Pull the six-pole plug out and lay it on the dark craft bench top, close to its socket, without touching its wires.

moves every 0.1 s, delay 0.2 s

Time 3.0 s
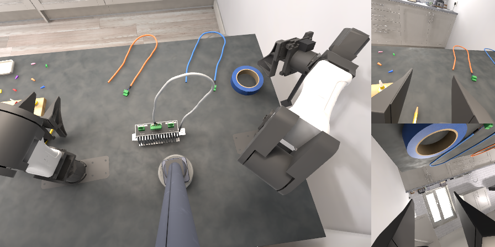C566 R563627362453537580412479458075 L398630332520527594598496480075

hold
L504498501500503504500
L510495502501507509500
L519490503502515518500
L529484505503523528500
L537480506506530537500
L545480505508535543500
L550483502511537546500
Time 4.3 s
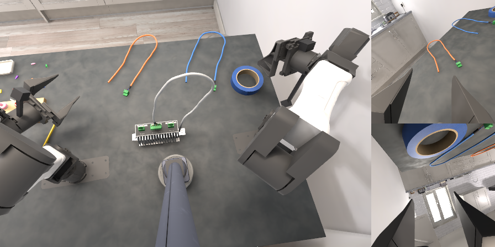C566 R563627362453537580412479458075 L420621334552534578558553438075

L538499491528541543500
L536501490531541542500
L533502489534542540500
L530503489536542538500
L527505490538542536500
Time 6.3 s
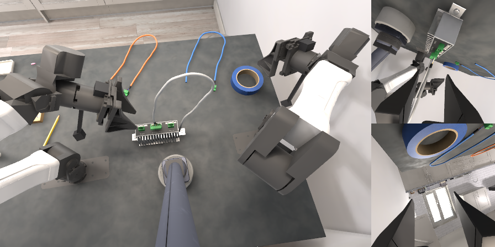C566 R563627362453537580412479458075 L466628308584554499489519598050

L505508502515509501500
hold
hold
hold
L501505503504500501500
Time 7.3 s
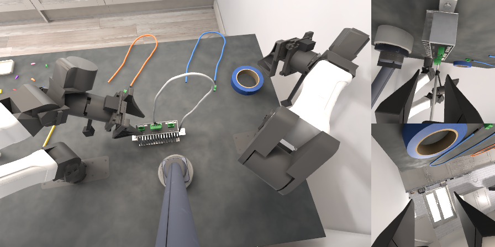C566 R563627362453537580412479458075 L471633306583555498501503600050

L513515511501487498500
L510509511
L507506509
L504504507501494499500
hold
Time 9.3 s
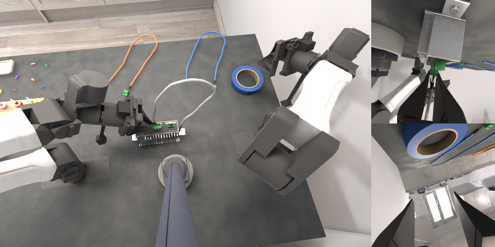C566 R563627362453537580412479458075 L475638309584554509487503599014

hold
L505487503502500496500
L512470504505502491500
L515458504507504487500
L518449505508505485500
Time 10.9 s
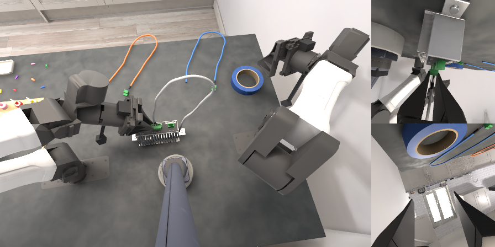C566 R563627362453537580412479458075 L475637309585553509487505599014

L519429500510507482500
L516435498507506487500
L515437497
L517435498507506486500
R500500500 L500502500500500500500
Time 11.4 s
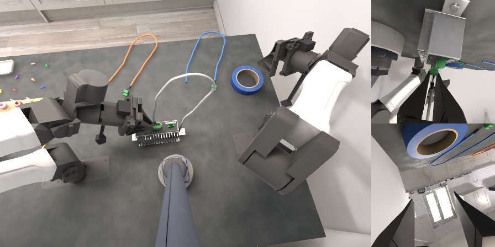C566 R563627362453537580412479458075 L475636309584554509487504599014

hold
hold
hold
hold
hold
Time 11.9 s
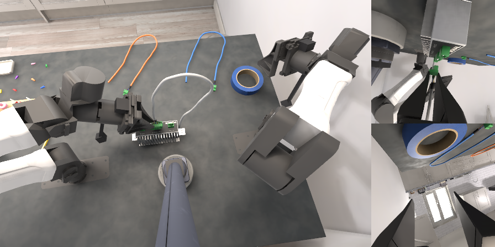C566 R563627362453537580412479458075 L475635308584553507489504599014

hold
hold
hold
hold
hold
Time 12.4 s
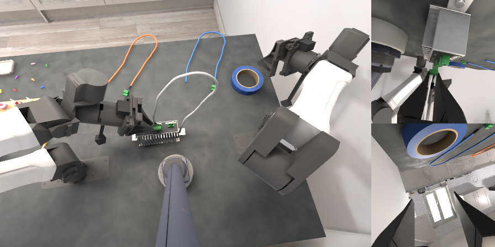C566 R563627362453537580412479458075 L475636308584554507489504599014

hold
hold
hold
hold
hold
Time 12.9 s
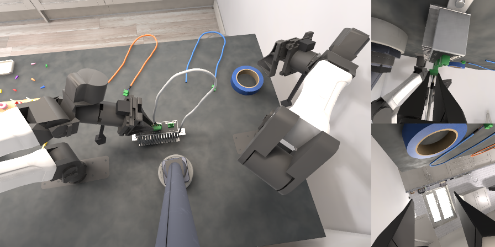C566 R563627362453537580412479458075 L475636308584554507489504599014

hold
hold
L500499504501499499500
L506485508505499494500
L512469512509500488500
L517455514512502484500
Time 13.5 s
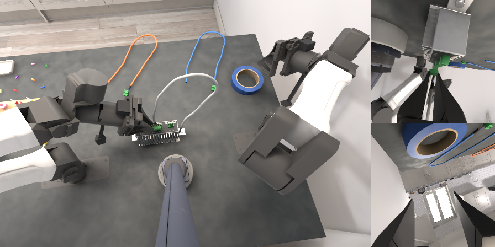C566 R563627362453537580412479458075 L475636308584554507489505599014

L520442514515503480500
L520438512515504480500
L519440509513505482500
L514451505510504488500
L509465502505503494500
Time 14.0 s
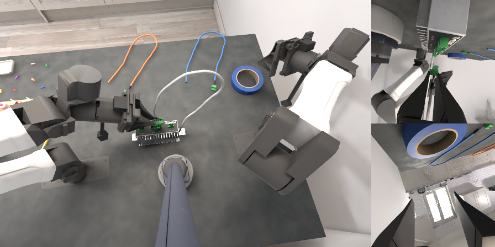C566 R563627362453537580412479458075 L478626310590543511489498599014

hold
L503482500502502497500
L504481500504503492500
L505476500508505487500
L505475499509506486500
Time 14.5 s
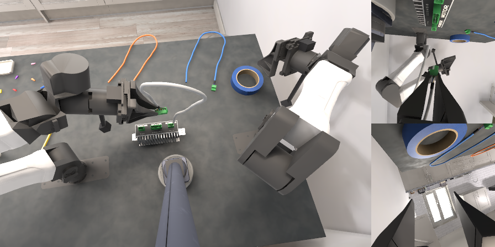C566 R563627362453537580412479458075 L481617312593536512491492599014

L505477500
hold
hold
hold
hold
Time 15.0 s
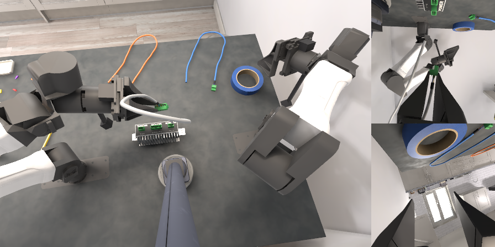C566 R563627362453537580412479458075 L482611312596526510493488599014

hold
hold
hold
hold
hold
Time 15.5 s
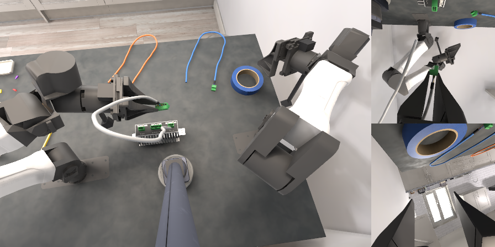C566 R563627362453537580412479458075 L482611312597524510494487599014

hold
hold
hold
hold
hold
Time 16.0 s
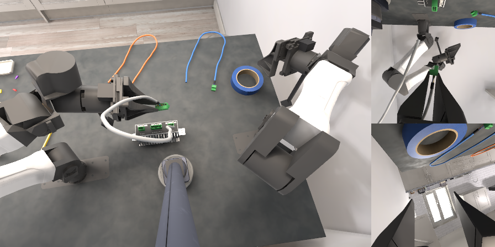C566 R563627362453537580412479458075 L482611312597524510494487599014

hold
hold
hold
hold
L499501502501500501500
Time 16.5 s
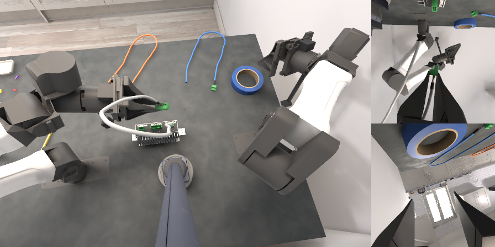C566 R563627362453537580412479458075 L482611312597524510494487599014

L498502504501499505500
L495504508500497511500
L492506511500496518500
L489504516500495525500
L485504519499494530500
L481509520496494536500
L476515520491493539500
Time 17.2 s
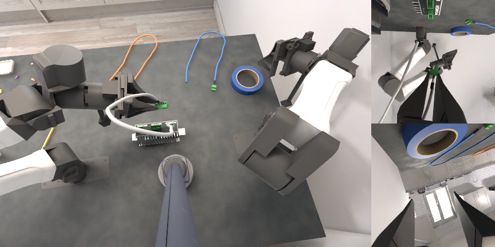C566 R563627362453537580412479458075 L481612315592537512493487599014

L472519518484491539500
L470520516478488536500
L469520513472484531500
L470519511469480525500
L473519508466477520500
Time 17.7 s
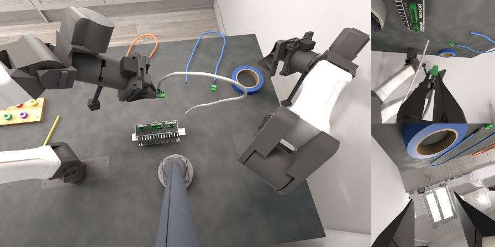C566 R563627362453537580412479458075 L477614323571570512488495599014

L478519504465474517500
L482520501465473514500
L488521499465471511500
L492522498465470509500
L495523498465469507500
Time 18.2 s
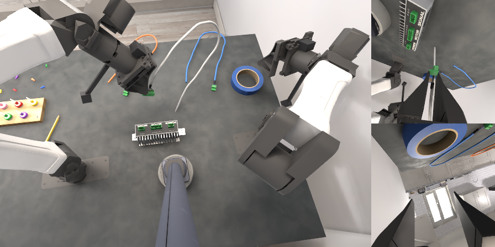C566 R563627362453537580412479458075 L469622328550586500462523589014

L498524498466468505500
L501525498467468504500
L503527497468467503500
L505531495467467503500
L505537494467466503500
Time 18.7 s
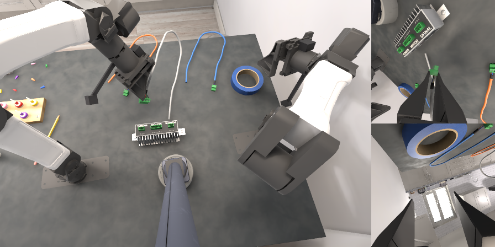C566 R563627362453537580412479458075 L466632329544588483433545559014

L505541495467466502500
L506541498470467501500
L507537500474470500500
L508532502482477499500
L508528502
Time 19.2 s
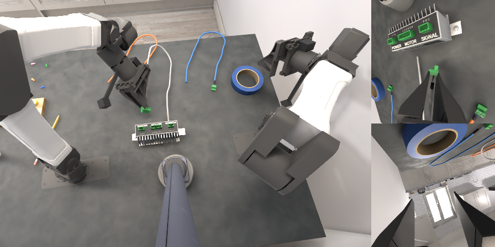C566 R563627362453537580412479458075 L466645327547582469417553514014

L507523503
L505526503
L503526504500498500500
hold
hold
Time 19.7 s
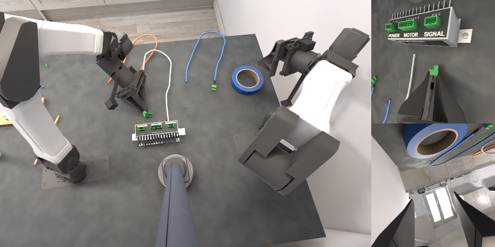C566 R563627362453537580412479458075 L467649326554577466417555492014

hold
L503531503
L503536503
L503537503
hold
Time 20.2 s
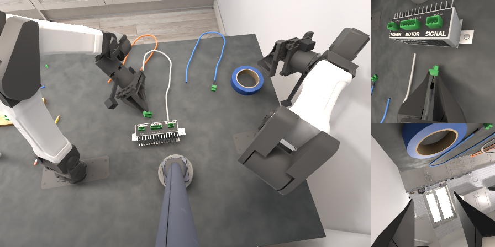C566 R563627362453537580412479458075 L467649327556575466418556490014

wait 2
L500523502504502503500
L497511502502501502500
L497508501502500502500
L497508501502500502523
hold
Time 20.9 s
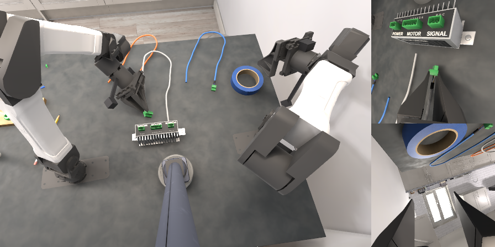C566 R563627362453537580412479458075 L467649327558574465419557487014

hold
hold
L497504499
L493498497
L488489495
L480473490
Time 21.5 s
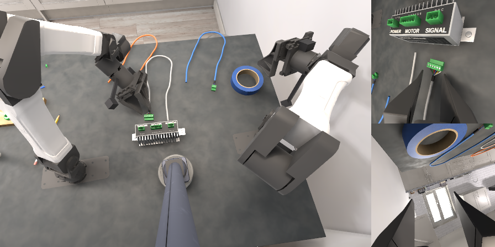C566 R563627362453537580412479458075 L467650327558575467419557488037

L471456485500501502538
L466442479
L464437473
L468442471
L473452473
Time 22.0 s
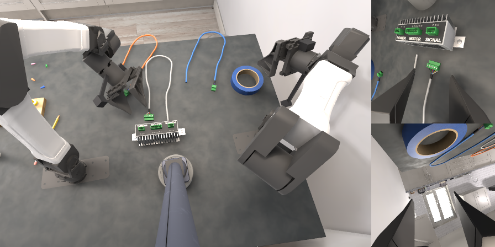C566 R563627362453537580412479458075 L460641325558575468419557487075

L481467478
hold
L492489492
hold
hold
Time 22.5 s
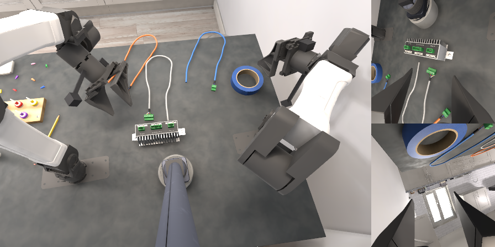C566 R563627362453537580412479458075 L454628317557575466418556486075

hold
hold
hold
hold
hold
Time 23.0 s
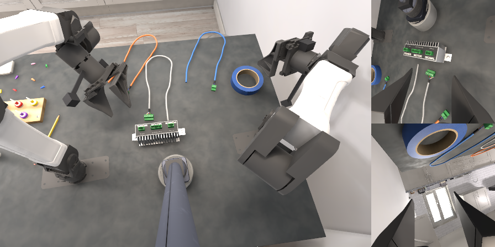C566 R563627362453537580412479458075 L453627317557574464418556486075

hold
hold
hold
hold
hold
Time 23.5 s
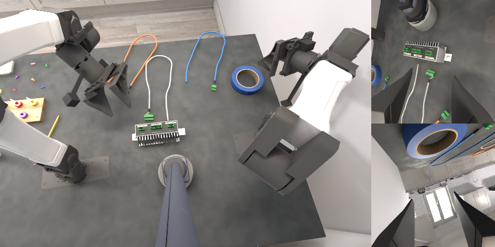C566 R563627362453537580412479458075 L453627317557574464418556486075

done
